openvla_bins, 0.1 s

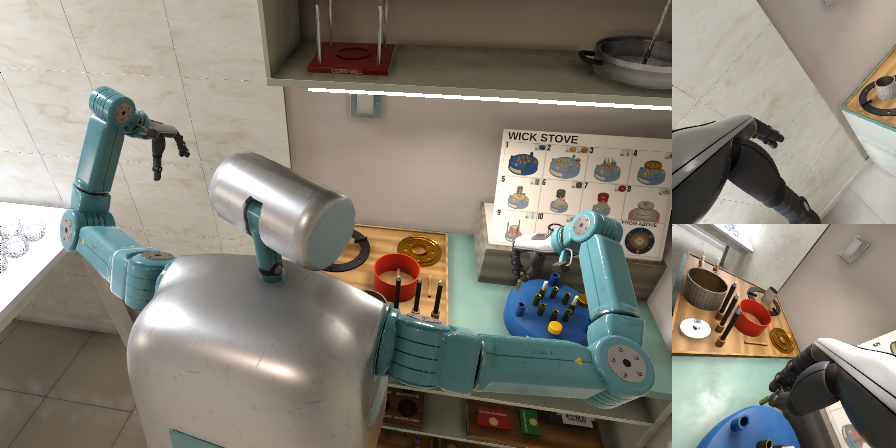R 431 116 1058, 2 78 63, -55 -52 66, 0, tips 15 37 125, 24 51 126, 6 51 125. L -412 -151 1142, 2 78 62, -32 59 -74, 96, tips 15 12 123, 21 -106 124, 4 -106 125. Base. Camera 940, -2 -78 -62

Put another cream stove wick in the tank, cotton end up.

145 133 122 128 128 128 0 128 128 128 128 128 128 128 128 128 128 128 128 128 128 128 255 128 128 128 128 128 128 128 128 128 128 128 128
